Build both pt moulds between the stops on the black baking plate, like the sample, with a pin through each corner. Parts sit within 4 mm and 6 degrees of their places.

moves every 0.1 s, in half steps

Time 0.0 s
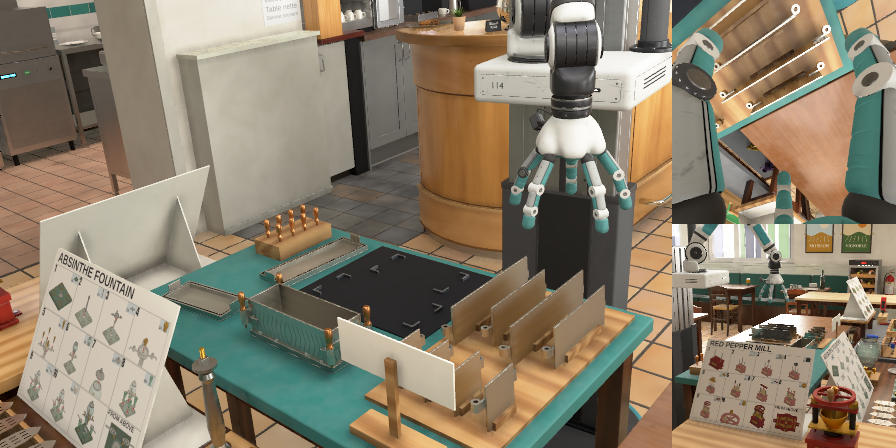C521 R587600513500600500578500438158t500410647i585472647m553573647r447573647l415472647e598458576

R501498503
Ri502499499l498499499
Ri510497495l490497495
Ri519494489l481494489
Ri518494489l482494489
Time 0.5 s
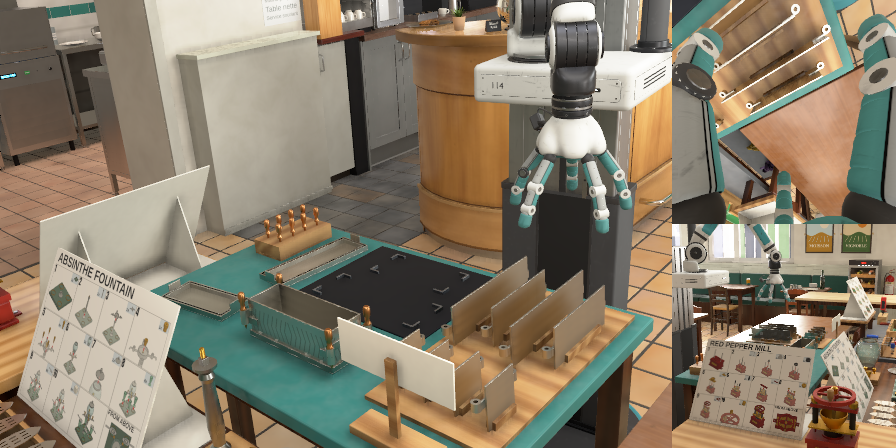C521 R587600513500600500578500438158t500410647i598468640m553573647r447573647l402468640e598458576

Ri516495489l484495489
Ri512496491l488496491
hold
hold
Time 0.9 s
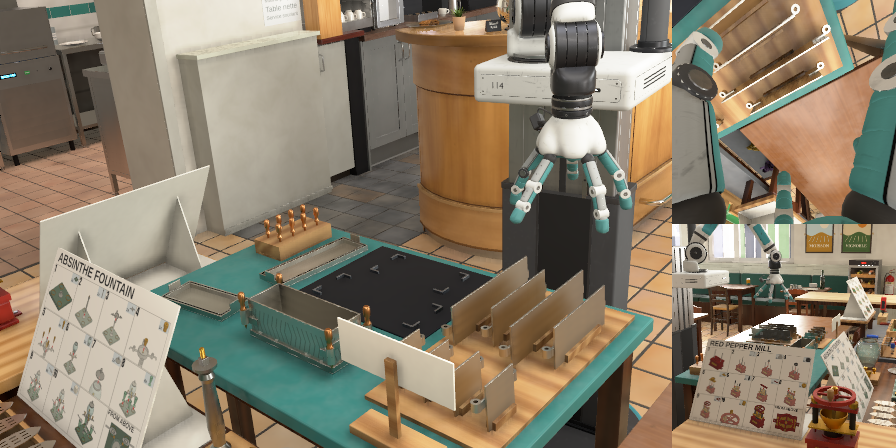C521 R587600513500600500578500438158t500410647i612463630m553573647r447573647l388463630e598458576

hold
B499495500
B498482500
B496467500
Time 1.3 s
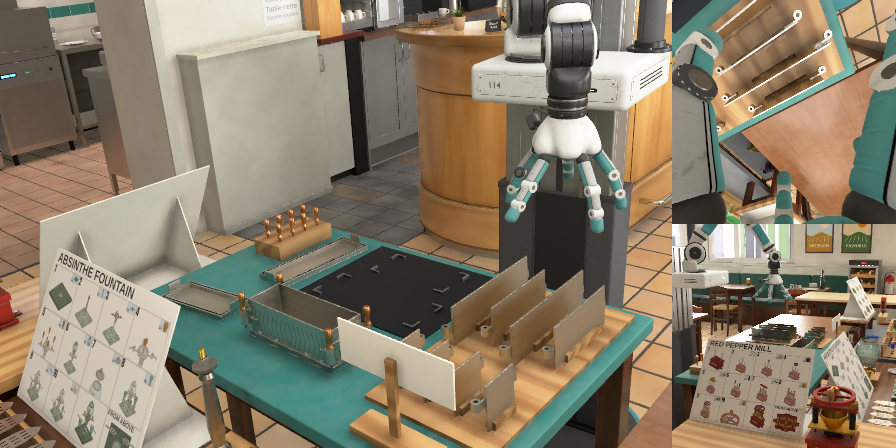C521 R584601516500600501578501438158t500410647i613463629m553573647r447573647l387463629e595458579

B495456501
B495452501
B495456500
B496468500
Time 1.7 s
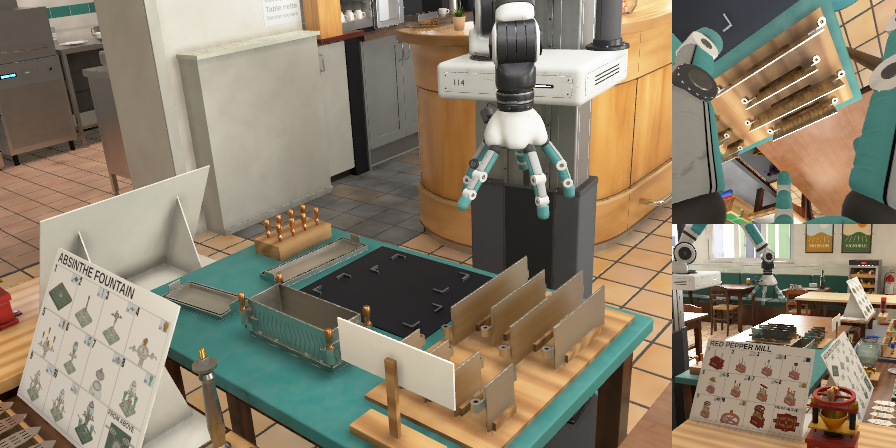C521 R568600531500600500578500438158t500410647i613463629m553573647r447573647l387463629e581458593

B498484500
R507500497
hold
hold
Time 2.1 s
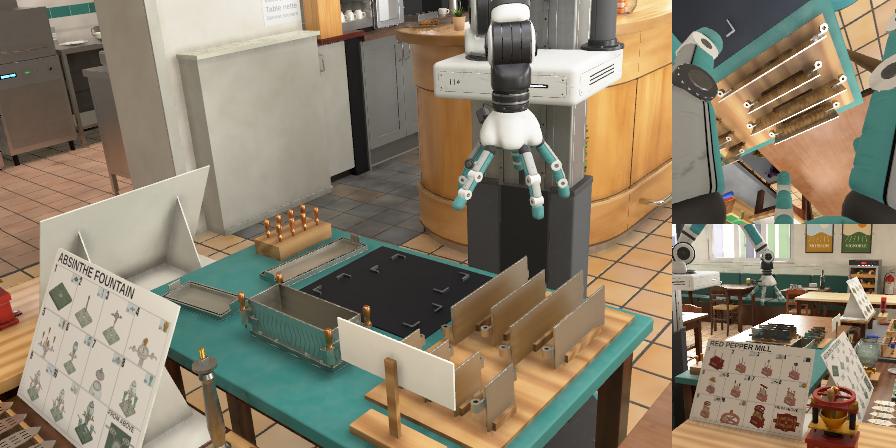C521 R568601532500600500578500438158t500410647i613463629m553573647r447573647l387463629e579458595

hold
hold
R490498513t500503500m499498500r501498500
R477498521t500506500m497495500r503495500
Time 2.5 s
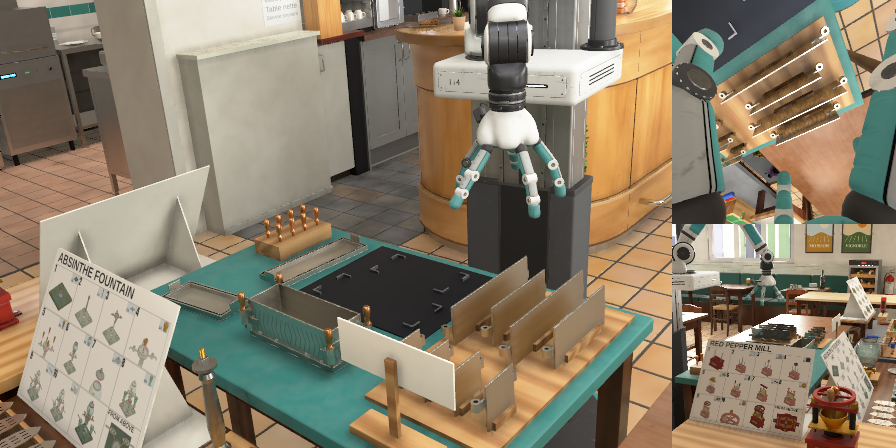C521 R566600533500600500578500438158t500412647i613463629m552571647r448571647l387463629e578458596

R450498542500504500500t500509500m495493500r505493500
R424500566500506500500t500510500m494492500r506492500
R407500581500506500500t500509500m494492500r506492500
R404500586500504500500t500507500m494492500r506492500
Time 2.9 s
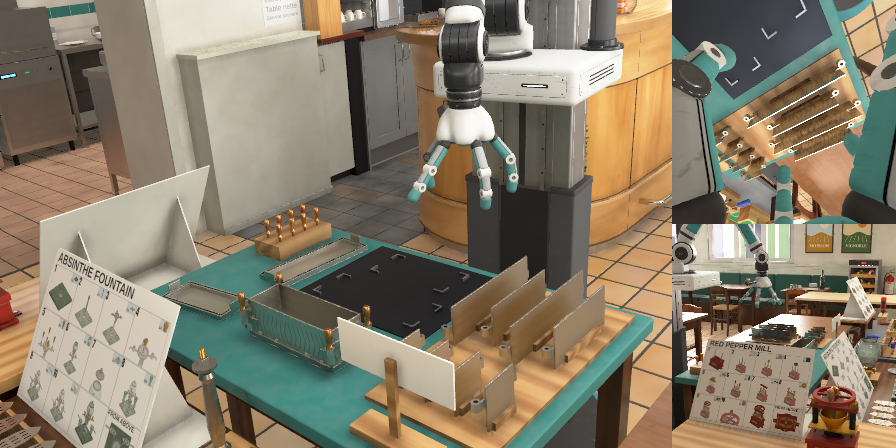C521 R549601548501600500576499435136t500424647i613463629m545561647r455561647l387463629e572456602

R402502585499504502500t500505500m494491500r506491500
R401504587501506503500t500505500m493491500r507491500
R401508587502506501500t500506500m493491500r507491500
R401514587502506501500t500507500m498497500r502497500
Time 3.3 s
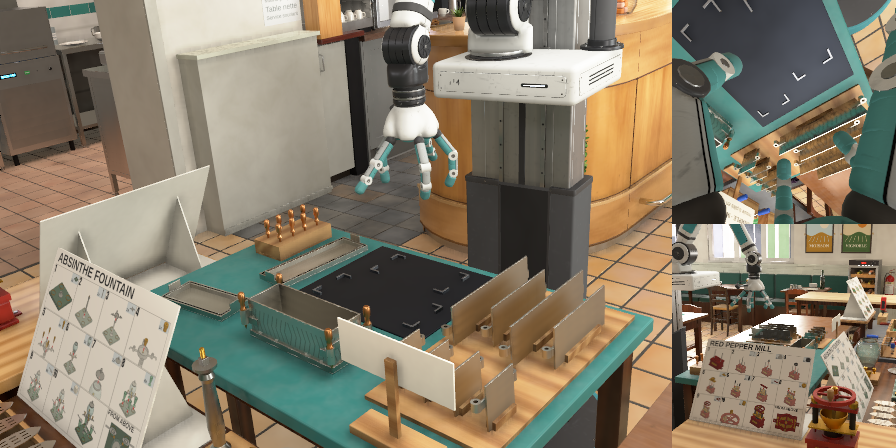C521 R527602566501600500573499432114t500431647i613463629m537551647r463551647l387463629e562454610

R399518586501506503500t500508500m498497500r502497500
R400520584501504503500t500499500m500499500r500499500
R399520586502504501500t500504500i499501501m495493499r505493499l501501501
R399520586502506501500t500499500i500501500m499500500r501500500l500501500
